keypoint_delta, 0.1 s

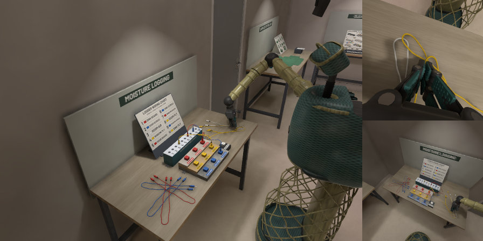R 410 1117 1728, 21 96 -16, -58 -1 -82, 3. Base. Camera 1166, -2 52 86, 100 5 0

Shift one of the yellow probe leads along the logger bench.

R497451503498500497503500504 B500500500
